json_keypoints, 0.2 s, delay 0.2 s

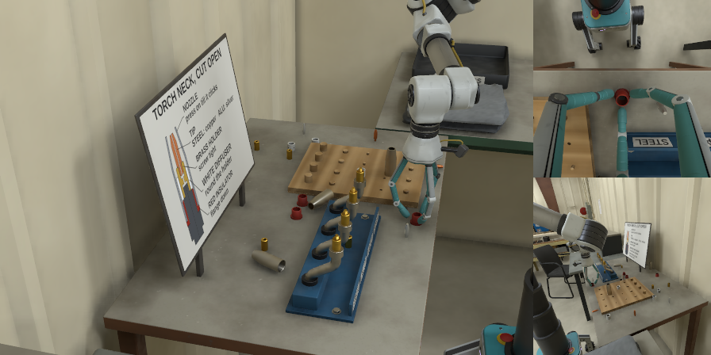R 350 53 23, 0 0 -100, 57 82 0, 30, tips 0 -22 199, 18 11 199, -18 11 199. Base. Camera 394 1449 869, 18 -86 -48, -98 -20 -2
{"arm": {"points": [349.9, 53.7, 142.5, 336.1, 32.9, 22.5, 364.2, 73.9, 22.5], "thumb": [0.0, -22.0, 199.2], "index": [18.0, 10.5, 199.2], "middle": [-18.0, 10.5, 199.2]}, "base": [0.0, 0.0, 0.000]}

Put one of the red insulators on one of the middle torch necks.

{"arm": {"points": [349.3, 53.0, 136.4, 336.9, 34.0, 16.3, 363.0, 72.2, 16.4], "thumb": [0.0, -19.4, 199.2], "index": [15.9, 9.4, 199.5], "middle": [-15.9, 9.4, 199.5]}}
